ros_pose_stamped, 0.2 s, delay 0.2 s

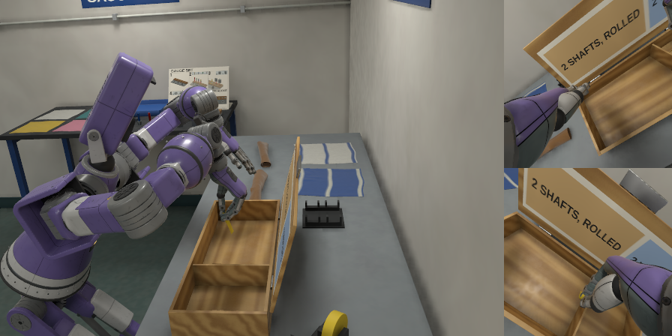R 455 -74 1062, -34 0 -94, 94 0 -34, 0, tips 16 42 125, 21 52 126, 4 45 124, -13 47 122. L 405 198 1083, -34 1 -94, -94 -1 34, 30, tips 55 -104 75, 27 -143 97, 4 -154 102, -17 -145 98. Base. Camera 656 -1176 1628, -10 92 -37, 99 8 -6
right_pose: {position: {x: 0.4555, y: -0.0735, z: 1.0622}, orientation: {x: -0.697, y: -0.696, z: 0.123, w: 0.124}}
right_gripper: {position: 0.0000}
right_thumb: {thumb_x: 0.0162, thumb_y: 0.0416, thumb_z: 0.1249}
right_index: {index_x: 0.0209, index_y: 0.0516, index_z: 0.1259}
right_middle: {middle_x: 0.0041, middle_y: 0.0445, middle_z: 0.1245}
right_ring: {ring_x: -0.0126, ring_y: 0.0471, ring_z: 0.1217}
left_pose: {position: {x: 0.4050, y: 0.1984, z: 1.0830}, orientation: {x: 0.698, y: -0.695, z: -0.124, w: 0.118}}
left_gripper: {position: 0.0300}
left_thumb: {thumb_x: 0.0553, thumb_y: -0.1035, thumb_z: 0.0747}
left_index: {index_x: 0.0270, index_y: -0.1434, index_z: 0.0967}
left_middle: {middle_x: 0.0040, middle_y: -0.1537, middle_z: 0.1019}
left_ring: {ring_x: -0.0174, ring_y: -0.1448, ring_z: 0.0978}
base: {forward: 0.0000, left: 0.0000, turn_left: 0.000}

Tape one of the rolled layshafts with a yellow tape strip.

right_pose: {position: {x: 0.4553, y: -0.0733, z: 1.0623}, orientation: {x: -0.696, y: -0.696, z: 0.123, w: 0.124}}
right_thumb: {thumb_x: 0.0191, thumb_y: 0.0741, thumb_z: 0.1082}
right_index: {index_x: 0.0191, index_y: 0.0309, index_z: 0.1158}
right_middle: {middle_x: 0.0047, middle_y: 0.0368, middle_z: 0.1194}
right_ring: {ring_x: -0.0126, ring_y: 0.0473, ring_z: 0.1217}
left_pose: {position: {x: 0.4050, y: 0.1982, z: 1.0831}, orientation: {x: 0.698, y: -0.695, z: -0.124, w: 0.118}}
left_gripper: {position: 0.0301}
left_index: {index_x: 0.0271, index_y: -0.1432, index_z: 0.0963}
left_ring: {ring_x: -0.0173, ring_y: -0.1448, ring_z: 0.0978}
base: {forward: -0.0126, left: 0.0692, turn_left: -0.001}
